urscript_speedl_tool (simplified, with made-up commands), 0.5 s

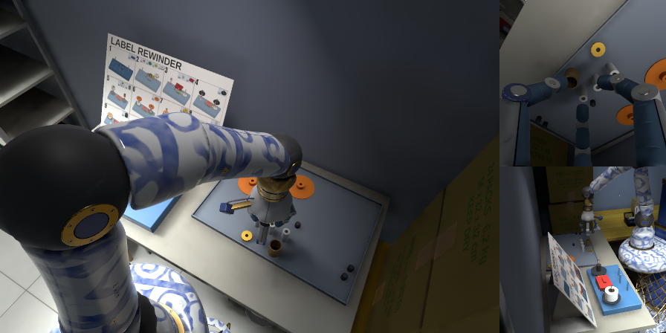R 61 637 324, -1 100 1, 25 -1 97, 43, tips 0 -30 147, 26 14 146, -26 15 147. Camera 756, 3 79 61, 100 -4 0

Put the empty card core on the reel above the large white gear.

speedl(in_tool([-0.050, -0.014, 0.086, 0.00, 0.00, 0.06]), a=5)
rq_move(178)
set_thumb([0.000, 0.000, 0.000])
set_index([0.000, 0.000, 0.000])
set_middle([0.000, 0.000, 0.000])
